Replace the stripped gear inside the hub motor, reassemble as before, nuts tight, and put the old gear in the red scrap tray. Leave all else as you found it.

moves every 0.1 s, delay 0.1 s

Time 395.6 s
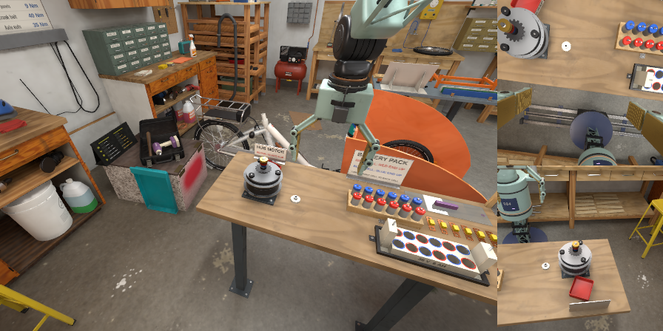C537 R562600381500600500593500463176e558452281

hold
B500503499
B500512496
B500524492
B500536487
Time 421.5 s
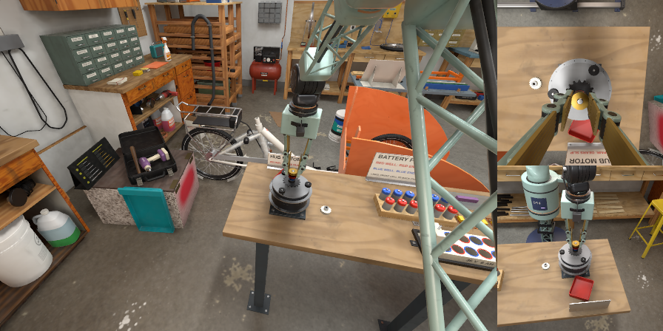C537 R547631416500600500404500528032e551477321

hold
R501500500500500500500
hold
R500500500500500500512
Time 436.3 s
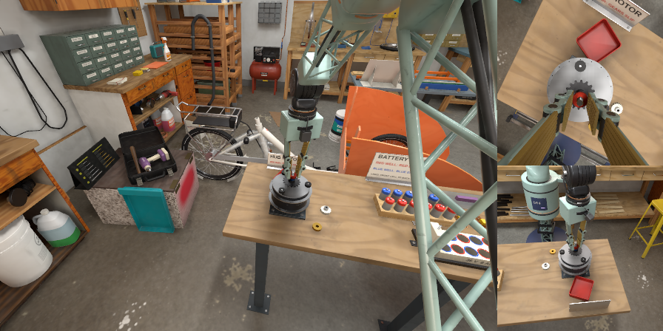C537 R547634416500600500598500518029e551478322

hold
hold
hold
R500492500
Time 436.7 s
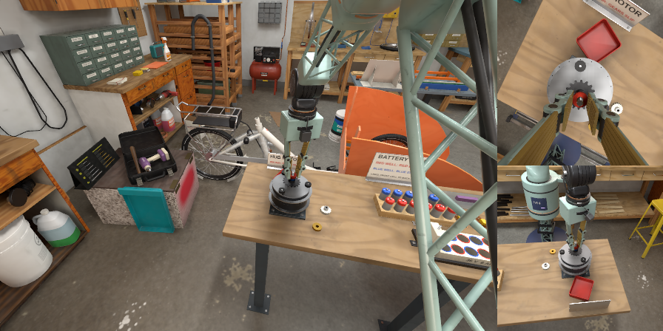C537 R547634416500600500598500518028e551478322

R500483500
R500475500
R498473500
R490476501
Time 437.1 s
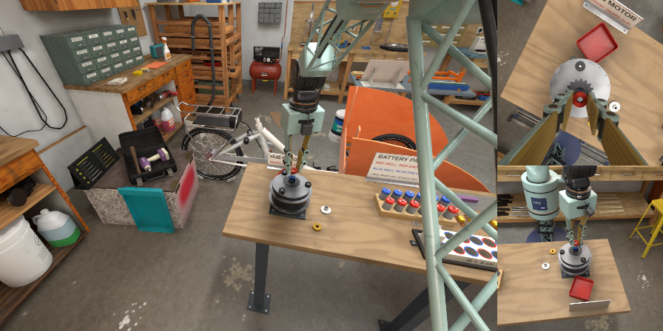C537 R547626416500600500598500518028e551475319

R479483503
R462494507
R448505508
R442518509
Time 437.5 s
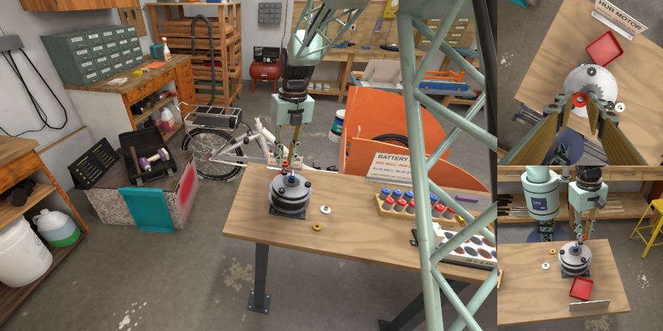C537 R535621418500600500598500518028e546474317

R445529508
R455540507
R465551506
R478559504
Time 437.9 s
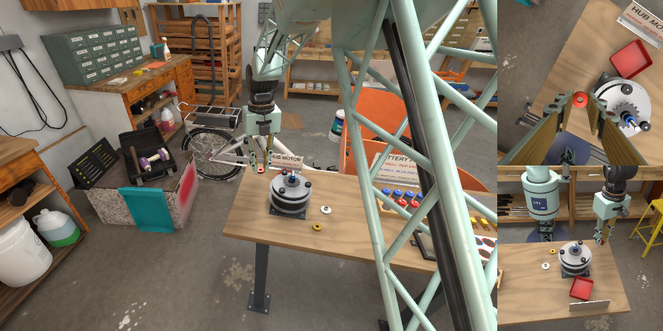C537 R513635421502600499598498518028e533483325

R487561502
R494559501
R498554501
R501545500
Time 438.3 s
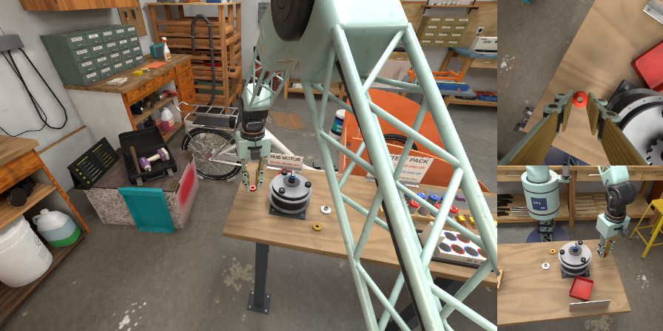C537 R507663422501600499598499518028e527498339

R502535500
R502524499
R501515500
hold
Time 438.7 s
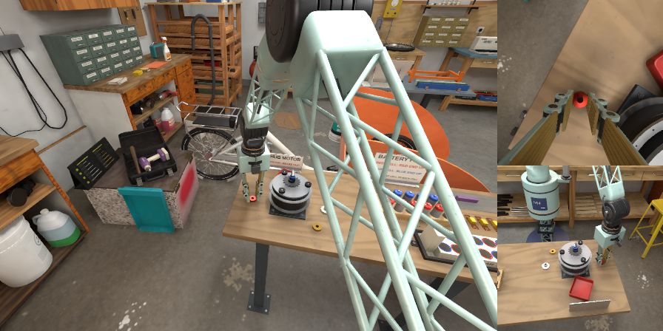C537 R508674422500600499598500518028e526503343

R500501500
hold
hold
R500501500500500500519
hold
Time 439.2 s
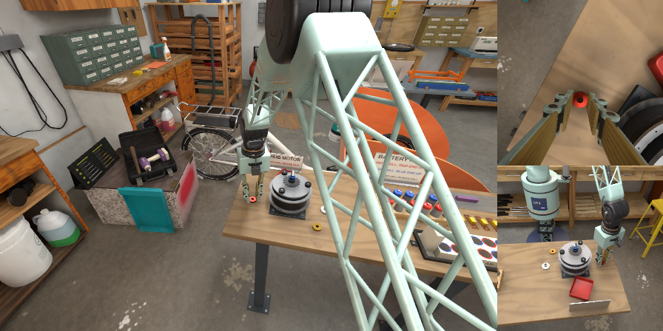C537 R508674422500600500598500518028e526504343

hold
R500500500
R500497500
R500482500
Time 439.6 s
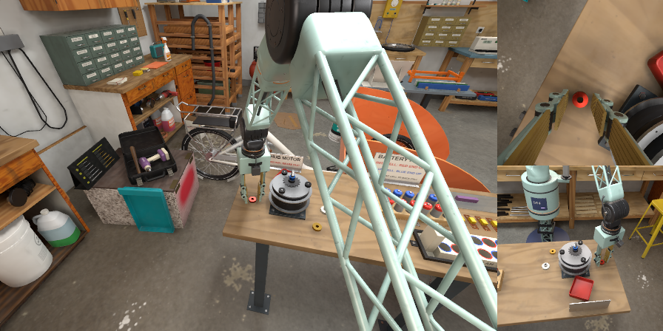C537 R508674422500600500598500518048e526504343

R500464500
R500450500
R500445500
R501441500
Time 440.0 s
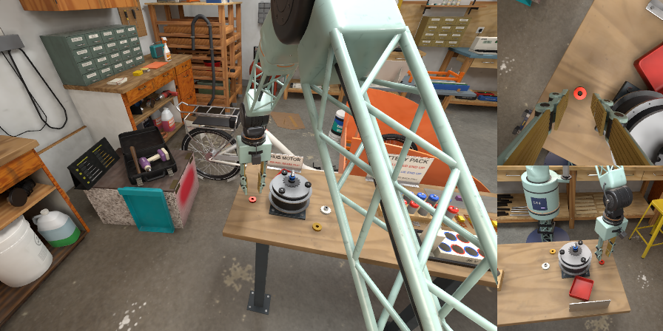C537 R508658422500600501598500518048e527496337

R503439499
R506440499
R511442499
R522449497
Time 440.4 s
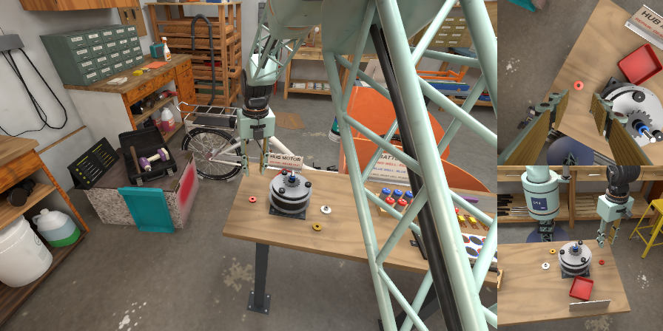C537 R509632422500600501598500518048e531484326

R533458495
R546473493
R555488492
R558502492
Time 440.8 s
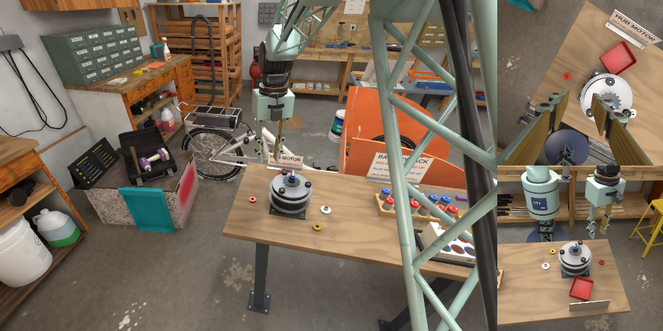C537 R528616419500600501598500518048e542474316

R554510492
R539517494
R524523496
R510529499
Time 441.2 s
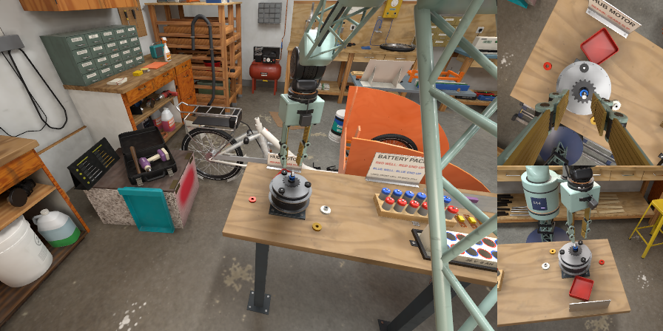C537 R545622416499600500598501518048e550473316

R503531500
R500529500
R500523500
R500513499
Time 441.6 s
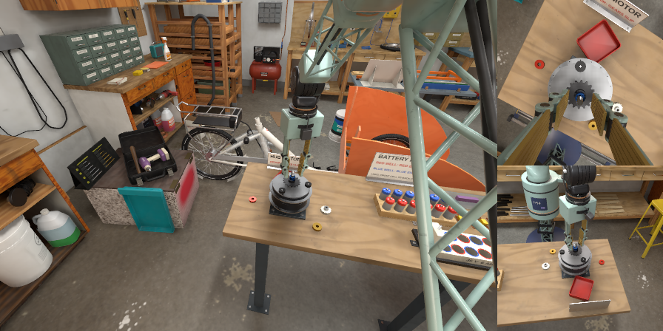C537 R547634416500600499598500518048e551478322

R500506500501500500460
R500501500501500500460
R500500500500500500460
R499500500500500500467
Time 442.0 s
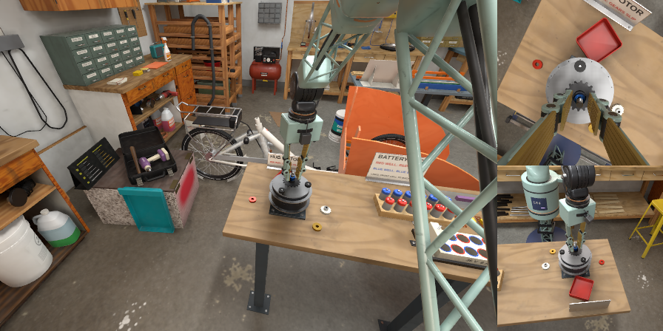C537 R547636416500600500598500518026e551479323

hold
hold
hold
hold
R500489500
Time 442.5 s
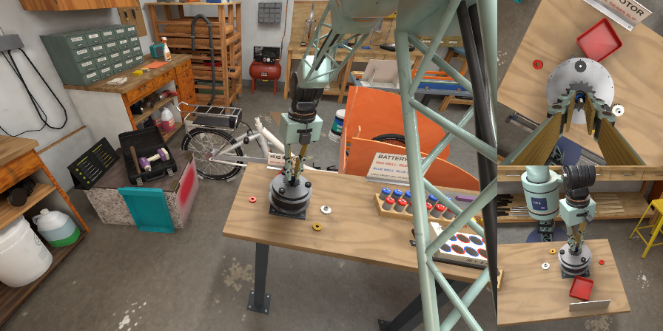C537 R546636416500600500598500518019e551479323

R500477500
R500467500
R501466499
R502472490
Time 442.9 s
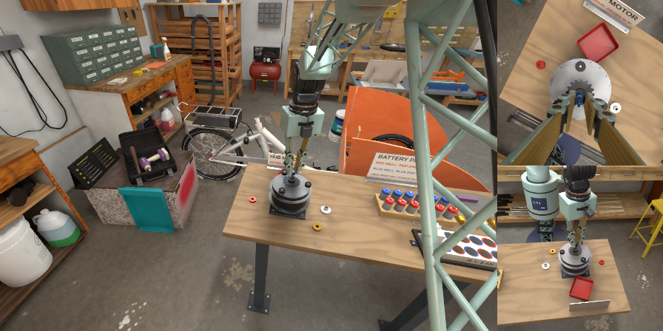C537 R546628416500600501598500518019e551475319

R504482479
R507494463
R509504450
R510516445
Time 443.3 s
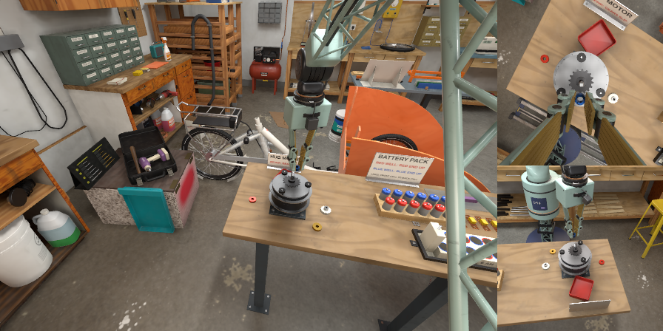C537 R548620407500600501598500518019e552468309

R509528447
R507541456
R506550467
R504558479
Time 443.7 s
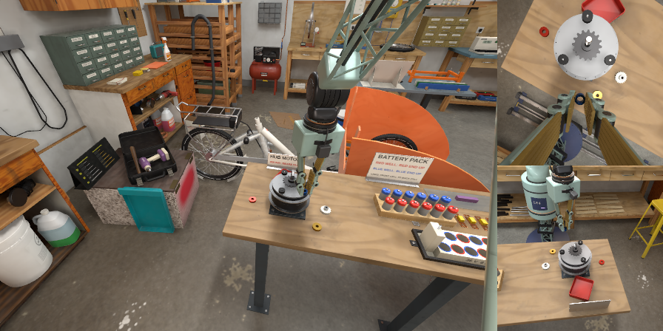C537 R552631385500600502598500518019e554462301

R503561487
R501557494
R500551497
R500543499
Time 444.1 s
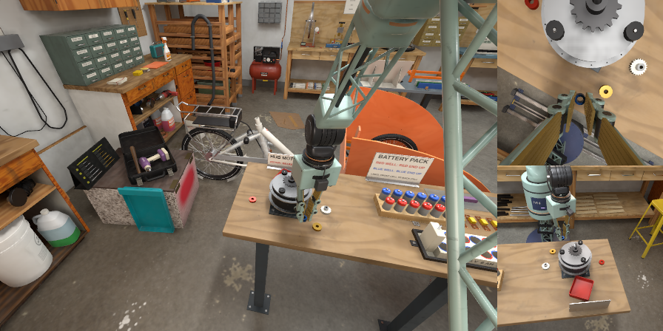C537 R553656378500600499598500518019e554472315

R500535500
R500523500
R500513500
R500505499
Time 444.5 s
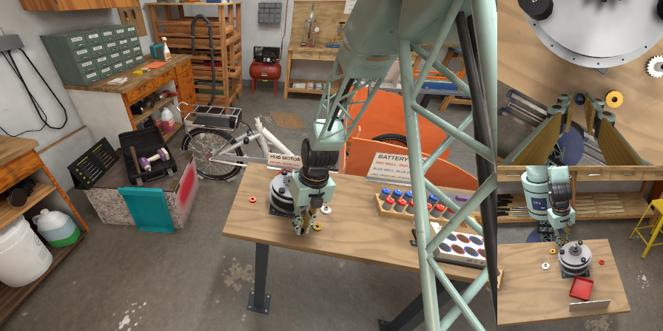C537 R553672378500600500598500518019e554482326

hold
hold
R500501500499500500520
hold
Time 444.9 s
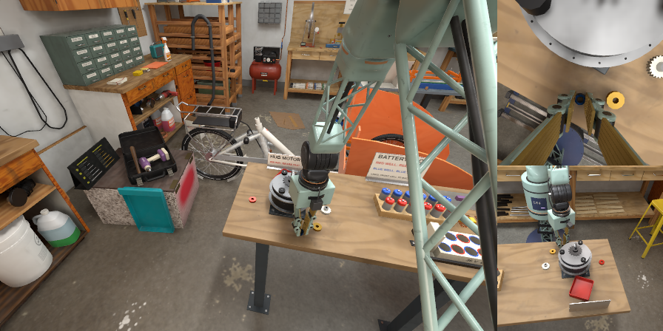C537 R553673378500600500598500518019e554482327

hold
hold
hold
hold
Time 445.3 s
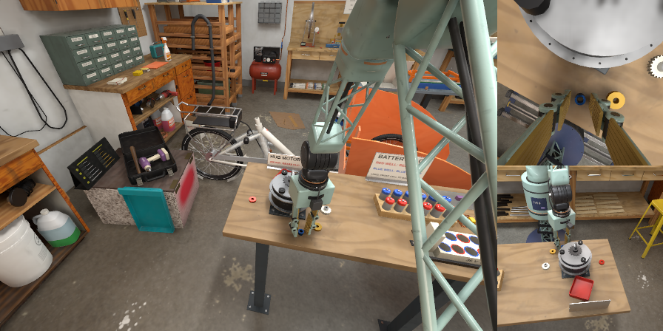C537 R553674378500600499598500518040e554483327

R500491500
R500475500
R500459500500500500508
R500450500
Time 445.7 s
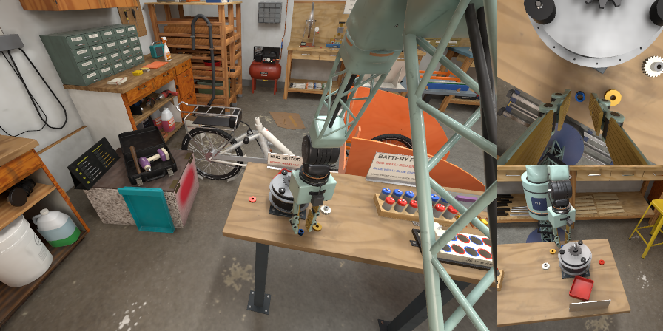C537 R553666378500600500598500518039e554479324

R500445501
R500441502
R499440504
R499440507
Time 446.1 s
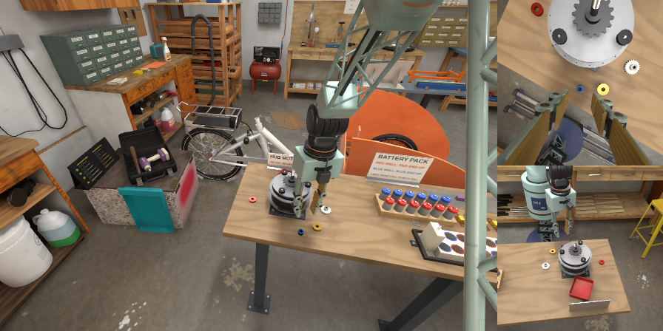C537 R553642378500600501598500518047e554466307

R497444516
R495452526
R493466538
R491481550
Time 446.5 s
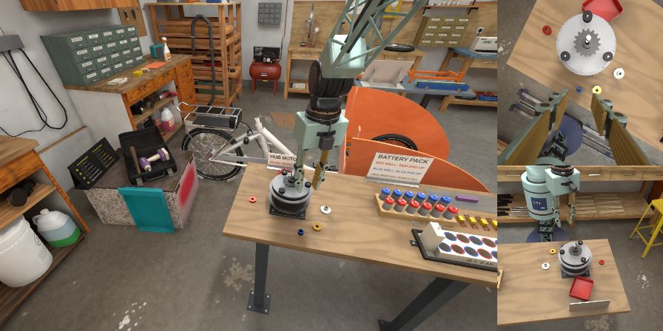C537 R552619387500600500598500518048e554459296

R490496557500500500500
R489507557
R491515547
R494522533
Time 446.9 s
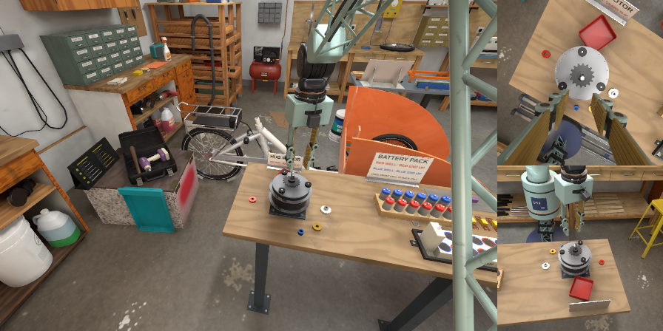C537 R548618409500600498598500518048e552468309

R497526518
R499527506
R500527501
R500527500
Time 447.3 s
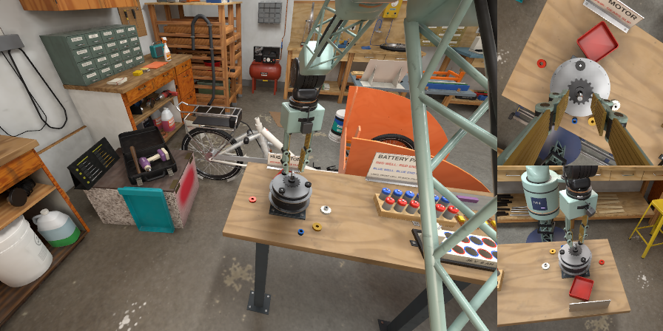C537 R547630416500600499598500518048e551477321

R500524501
R500521500
R500514500
R500507500
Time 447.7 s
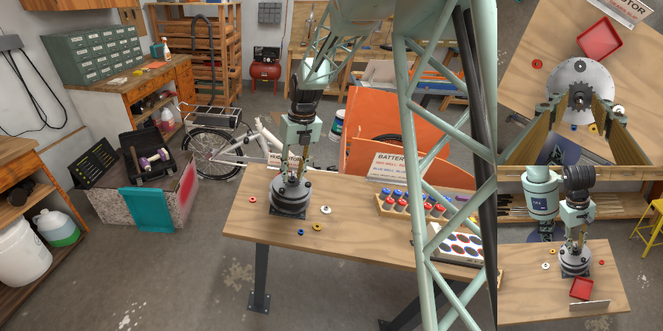C537 R547639416500600499598500518047e551480324

R500502500501500500460
R500500500500500500460
R500500500500500500460
R500500500500500500460
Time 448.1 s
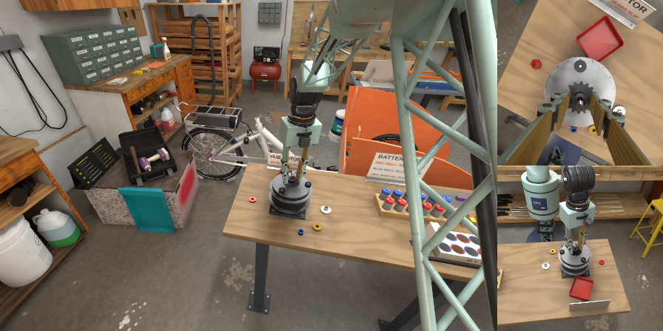C537 R547640416500600500598500518036e551480325

R500500500500500500471
hold
hold
hold
R500485500
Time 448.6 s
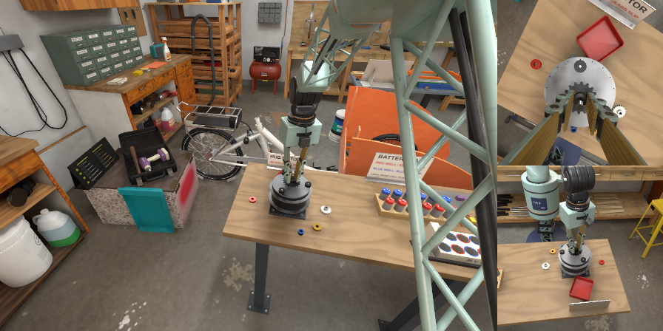C537 R547640416500600500598500518025e551480325

R500470500
R500458499
R498460500
R491467496
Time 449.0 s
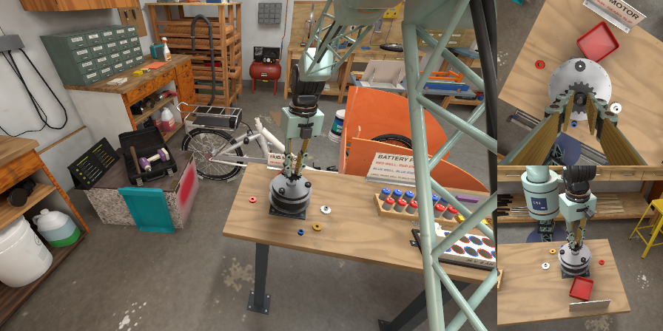C537 R547629416500600501598500518025e551476319

R481480492
R465494486
R451505481
R447517479
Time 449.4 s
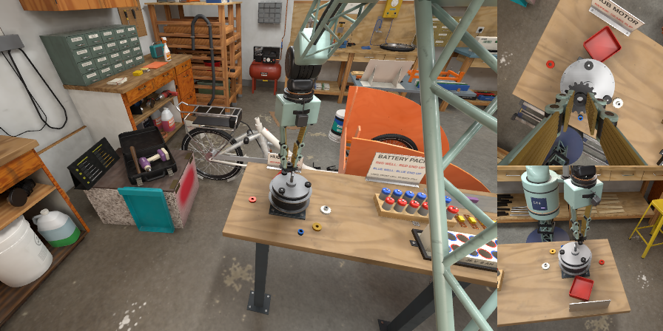C537 R538619412500600500598500518025e547471313

R450528479
R459540482
R468550487
R480558492
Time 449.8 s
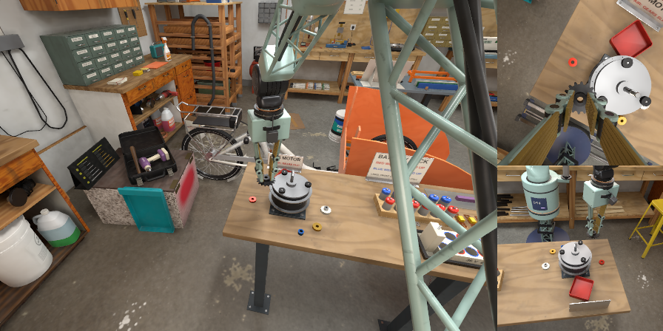C537 R517631404502600500598498518025e535473314

R488561495
R495558498
R499553499
R500544500
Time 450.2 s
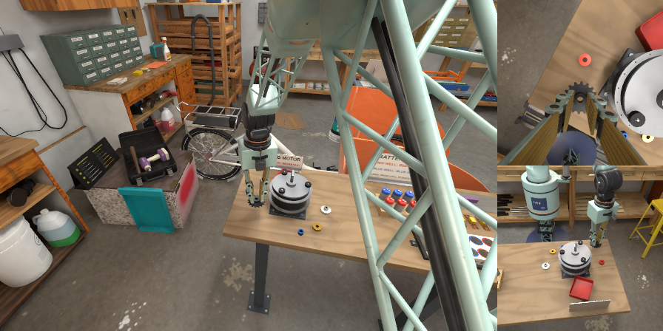C537 R511656401501600499598499518025e529484325

R501536500
R501524499
R501514500
R500505500
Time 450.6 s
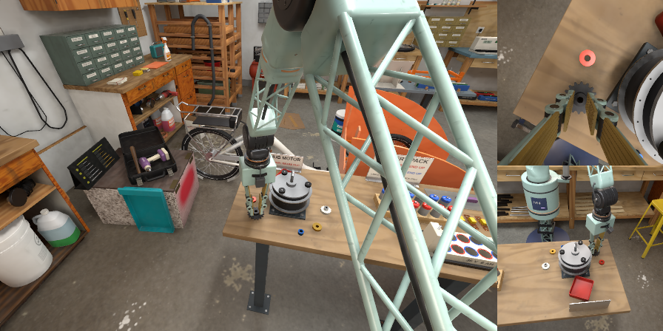C537 R511672401500600499598500518025e527492333

hold
hold
R500501500500500500521
hold
hold
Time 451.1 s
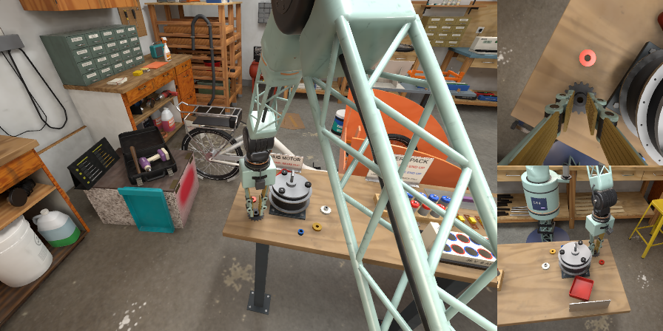C537 R511673401500600500598500518025e527493334

hold
hold
hold
R501491500
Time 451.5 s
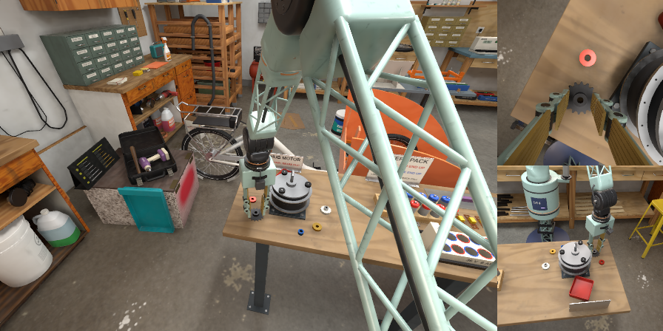C537 R511673401500600500598500518046e527493334

R501476500
R500460500500509500495
R500450500500525500500
R500444500499536500500
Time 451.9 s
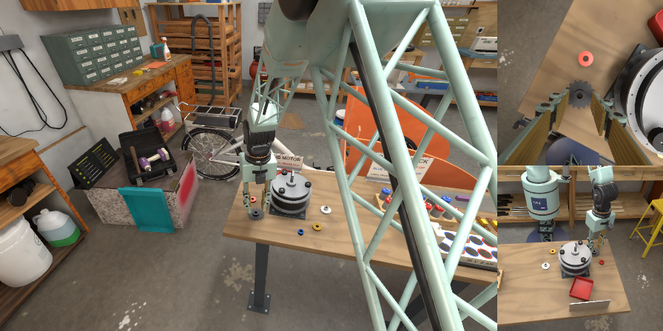C537 R511664401500600500599500513046e528487329

R501441501499539500500
R503441504499539500500
R506441506499539500500
R512444511499539500500
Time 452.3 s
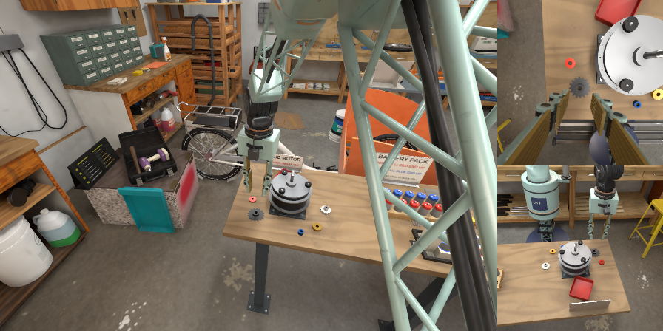C537 R511639402500600501591500458046e532475316

R519450519499539500500
R528464529499539500500
R536478537499539500500
R541494541499539500500
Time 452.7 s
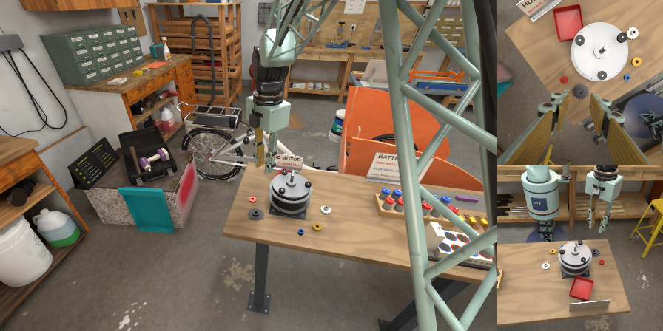C537 R519618410500600501553501415041e538470311

R542507542500540500500
R538520538501540499500
R531532530501539499500
R520542519501539499500
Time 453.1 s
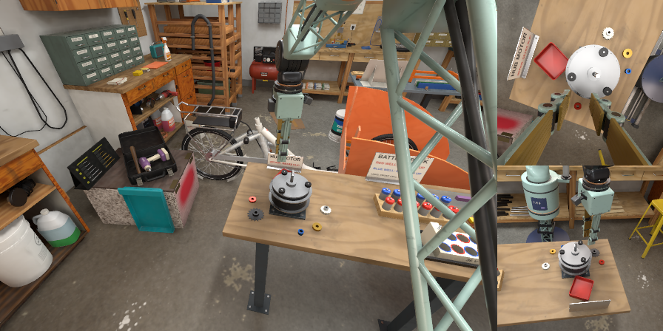C537 R536619426499600499496499400041e546479323

R510548510501539499500
R503546504502530499500
R500540501502515499500
R500526499
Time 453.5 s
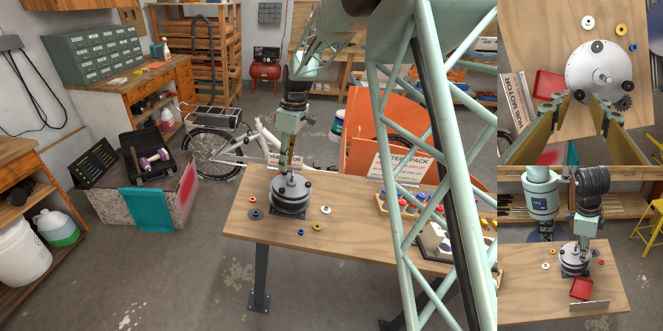C537 R542637432499600498445498416041e549489333

R500513500
R500504500501499499460
hold
hold
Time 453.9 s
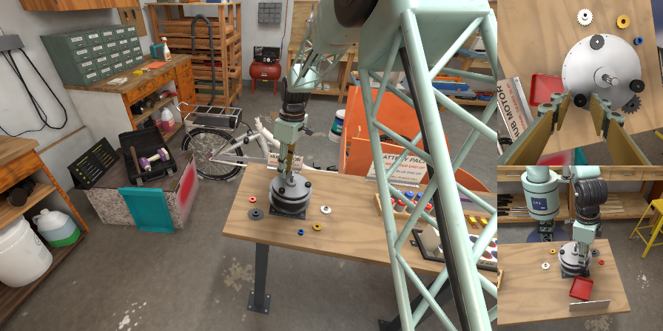C537 R542644432500600500443500418041e548491336

hold
hold
hold
hold
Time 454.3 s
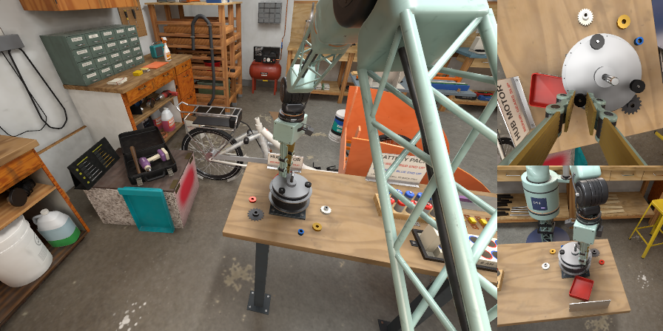C537 R542644432500600500443500418023e548491336

hold
R500500500500483500500
R500499500500466500500
R500499500500459500500
R500499500500459500500
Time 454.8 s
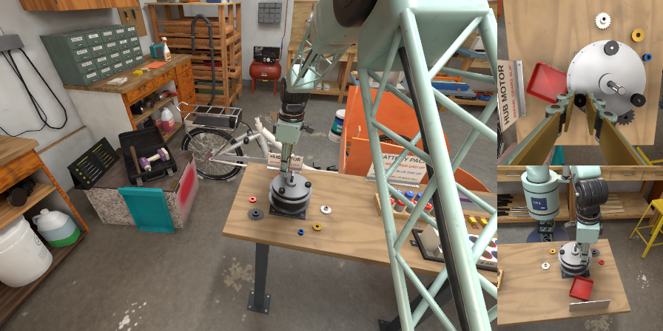C537 R542644432500600500472500404023e548491336

R500499500500460500500
R500499500500460500500
R500499500500459500500
R500499500500459500500
